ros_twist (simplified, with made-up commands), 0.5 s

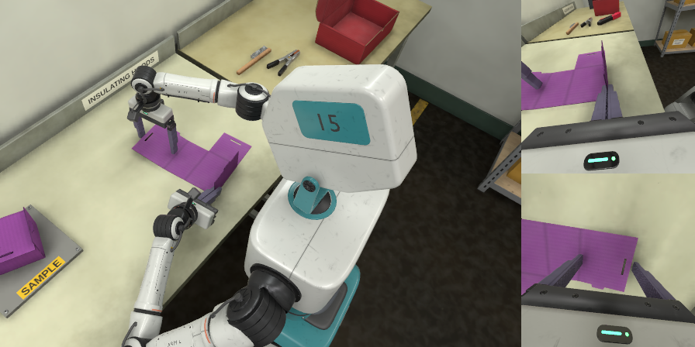R 627 -133 20, -4 0 -100, 100 4 -4, 119. L 364 -87 19, 4 -87 -50, -100 -4 0, 1. Base. Camera -4 467 1077, 22 -53 -82, -85 -51 10

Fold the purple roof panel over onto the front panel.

right_twist: {linear: {x: -0.048, y: -0.001, z: 0.066}, angular: {x: 0.00, y: 0.00, z: 0.00}}
right_gripper: {position: 0.119}
left_twist: {linear: {x: -0.004, y: 0.000, z: 0.000}, angular: {x: 0.00, y: 0.00, z: 0.00}}
left_gripper: {position: 0.000}
cmd_vel: {linear: {x: 0.000, y: 0.000}, angular: {z: 0.000}}
